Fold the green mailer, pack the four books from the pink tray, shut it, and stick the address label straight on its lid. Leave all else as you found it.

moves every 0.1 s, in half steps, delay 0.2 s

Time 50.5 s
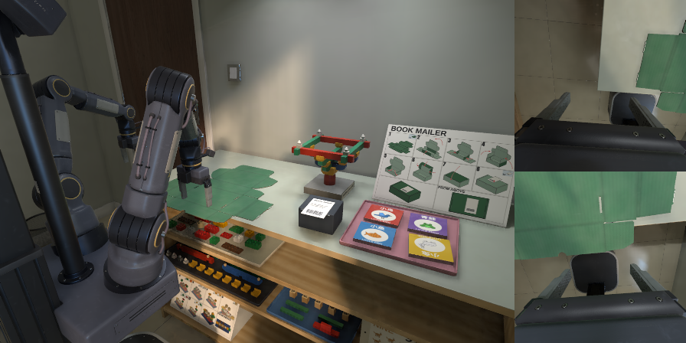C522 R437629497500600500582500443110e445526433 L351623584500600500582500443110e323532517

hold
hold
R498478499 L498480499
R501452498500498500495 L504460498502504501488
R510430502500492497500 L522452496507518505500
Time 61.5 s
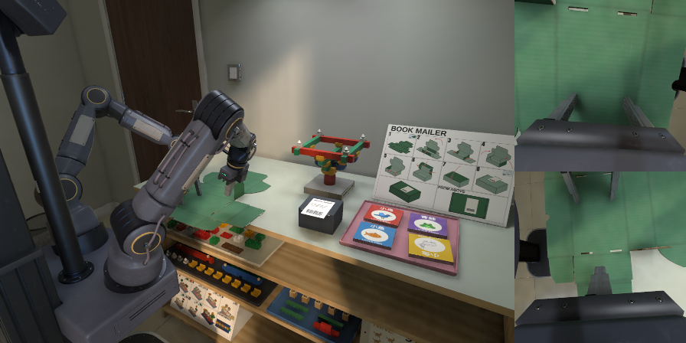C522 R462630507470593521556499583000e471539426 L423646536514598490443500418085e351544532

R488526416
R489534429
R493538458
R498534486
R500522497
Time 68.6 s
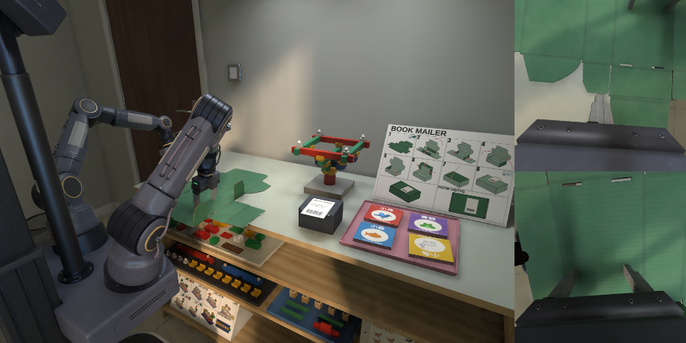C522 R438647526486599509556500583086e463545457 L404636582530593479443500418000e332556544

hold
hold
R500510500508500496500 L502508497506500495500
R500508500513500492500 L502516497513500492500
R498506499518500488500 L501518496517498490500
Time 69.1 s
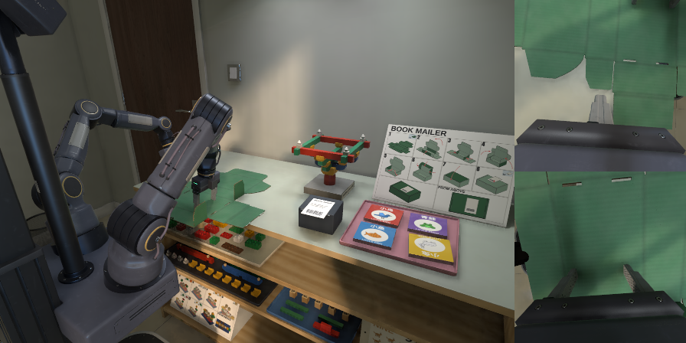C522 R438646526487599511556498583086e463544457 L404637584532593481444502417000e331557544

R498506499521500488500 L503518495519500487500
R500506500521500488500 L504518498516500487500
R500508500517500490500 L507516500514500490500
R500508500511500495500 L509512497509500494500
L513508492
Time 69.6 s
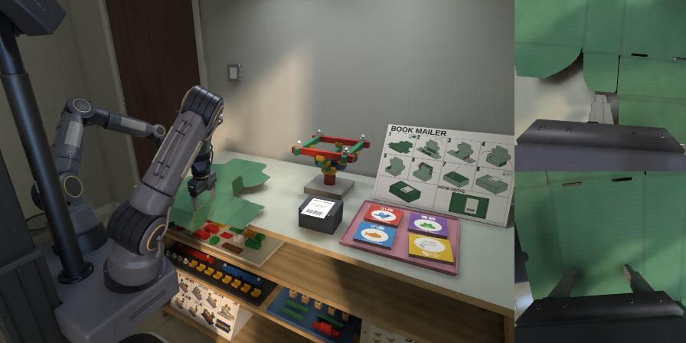C522 R438645526496597525555481582086e458539454 L404642583541591494445519419000e326555542

L514504490
L512498489
L507486490
L506476487
R502510501504500498500 L507468483
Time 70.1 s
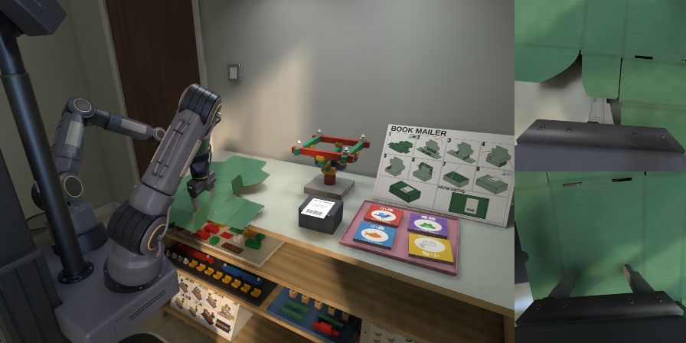C522 R438645526497596526554479581086e457538453 L407644582542590497446522419000e327555542

L509462480
R502512501499500502500 L518462474493500503500
R502514501494502505500 L528466473490500508500e518498498
R502516501490502508500 L538474473487502508500e531506507
R502516501489500509500 L547482472484502509500e544510511
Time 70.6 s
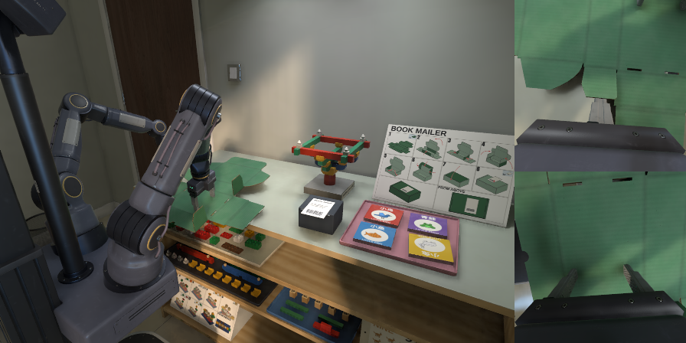C522 R438645526496597524554482582086e457539453 L409635578541591494446520418000e327550539

R502516501489500509500 L552496471485500511500e553518515
R501516498490502508500 L555510470486500510500e557524516
R501514498493502507500 L552522471488500506500e553526515
R500514500497500505500 L548530470491500506500
R500512500499500502500 L537534475
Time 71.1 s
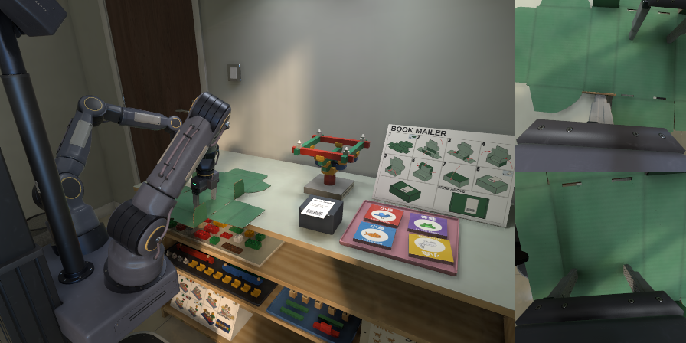C522 R438646526487599511556498583086e462544457 L423634571533593482444504417000e339554542

L529536479
L520534485
L513528492
L506518495
L502508497
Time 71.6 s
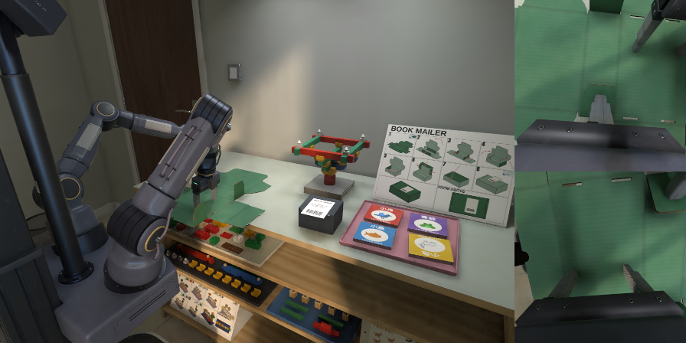C522 R438647526486599509556500583086e463545457 L431643566531593479444500417000e348559544

L501488498
L497468500
L492450504
L488442506
L482440509
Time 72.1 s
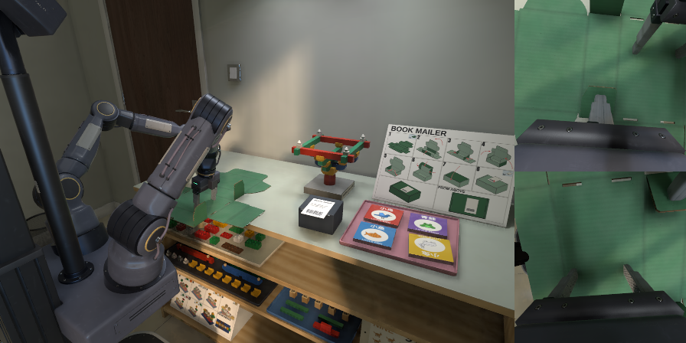C522 R438647526486599509556500583086e463545457 L431640566531593479444500417000e348559544

L469438513
L446454497
L429480475
L417498462
L417508454
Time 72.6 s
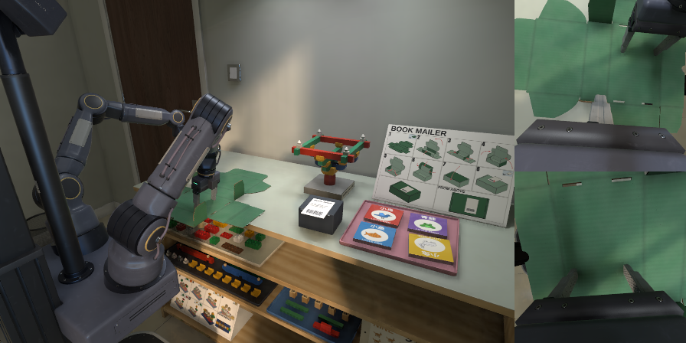C522 R438647526486599509556500583086e463545457 L422626566531593479444500417000e341551540

L415512451
L413514449
L418514450
L415514451
L415514451
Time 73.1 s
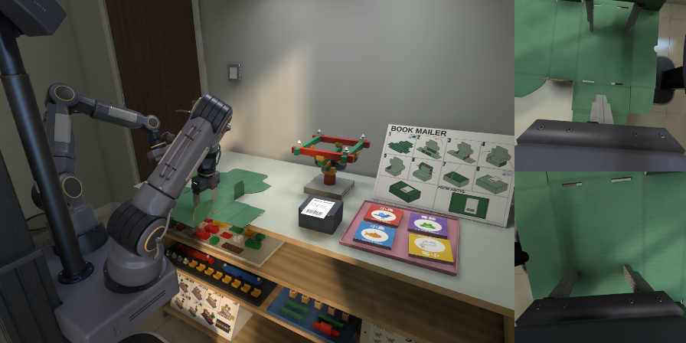C522 R438647526486599509556500583086e463545458 L399629554531593480444501417000e323541529

L417514452
L428524457
L439534462
L464538478
L489534492
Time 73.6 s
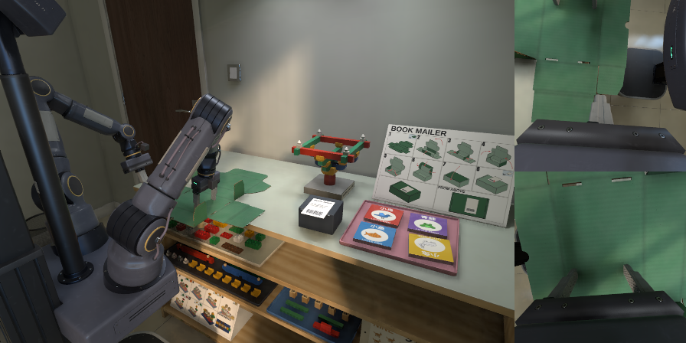C522 R438647526486599509556500583086e463545458 L377635541531593480444501417000e311533514

L498522499
hold
hold
hold
L501520498
L504542498
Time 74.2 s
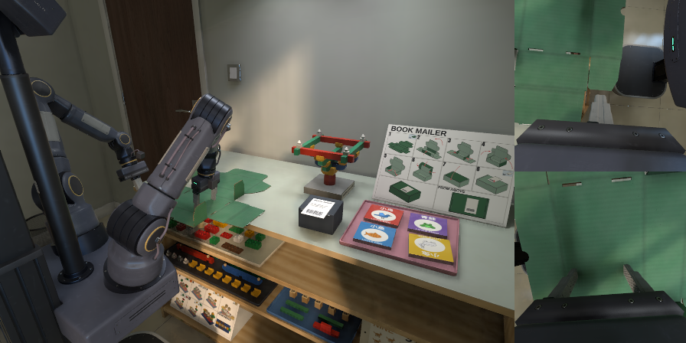C522 R438647526486599509556500583086e463545458 L374641539531593479444500417000e310534515

L505548496
L505542496
L509528491
L512514489
L512504489
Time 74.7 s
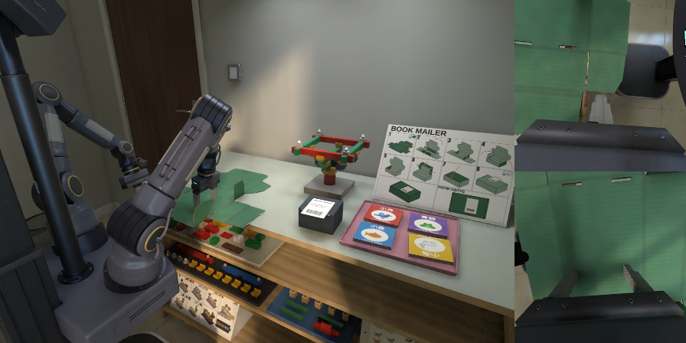C522 R438647526486599509556500583086e463545458 L375650539531593479444500417000e311539523

L511496491
L509486494
R498512499 L509476494
L510466492
L514460490
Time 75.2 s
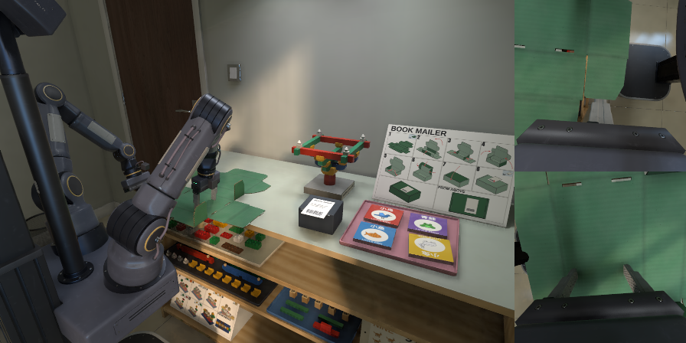C522 R438647526486599509556500583086e463545458 L377651537531593479444500417000e313539524

L522454486
L528452481
L538454473
L546460469
L548474465
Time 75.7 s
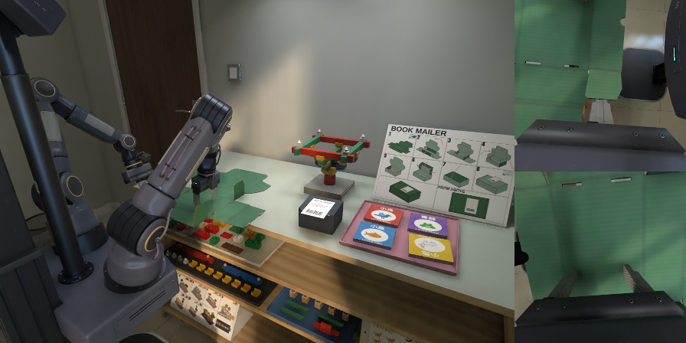C522 R438647526486599509556500583086e463545458 L382639534531593480444500417000e314533515

L548490465
L548506465
L546518466
L538530470
L527538475
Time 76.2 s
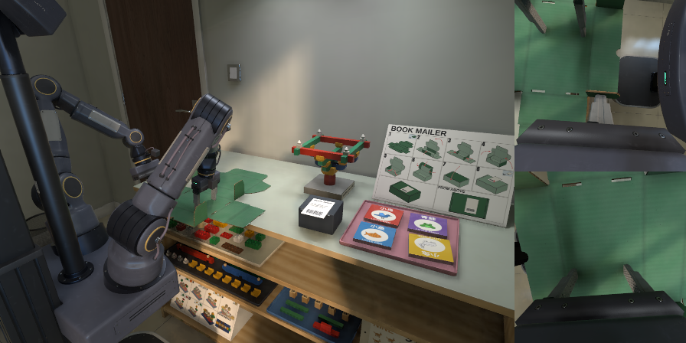C522 R438647526486599509556500583086e463545458 L394636526531593479444500417000e318533517

L517540483
L511536488
L505526496
L504516498
L503496500
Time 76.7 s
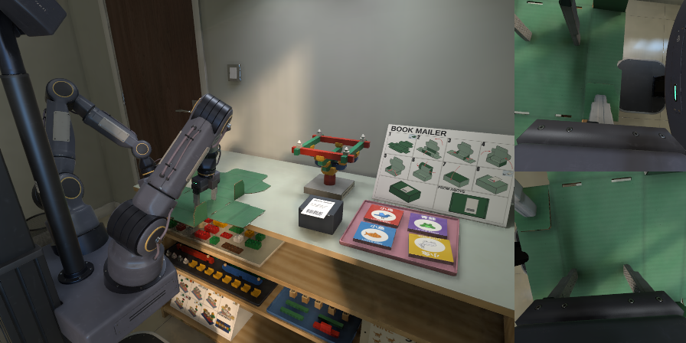C522 R438647526486599509556500583086e463545458 L401645520531593479444500417000e327537525

L502474501
L499458504
L497446505
L488440506
R500510497 L482440512500500500518
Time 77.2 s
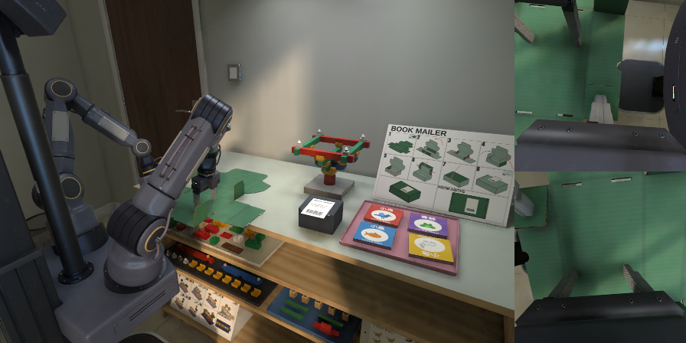C522 R438647526486599509556500583086e463545458 L401642521531593479444500417000e325535523

R500500497 L474444516505500506500
R496490499 L471454514511500512540
R483484507 L475470507517500517540
R466484520 L478488504523498523540
R451490532 L482498502524498524540
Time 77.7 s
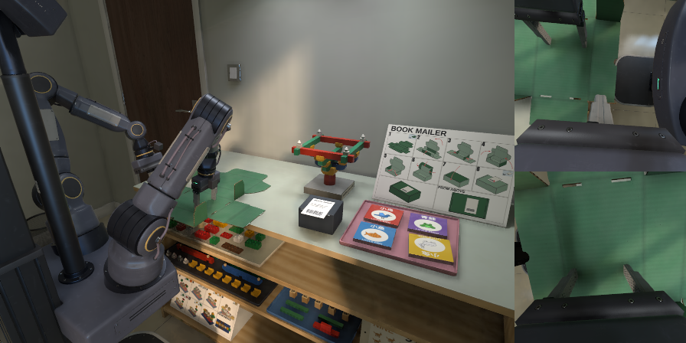C522 R438645527486599509556500583086e462545458 L395626525525596485444502417007e318529508

R442498538 L484500501524498522540
R452508530 L490500500515500513536
R470514518
R484518509
R494520501
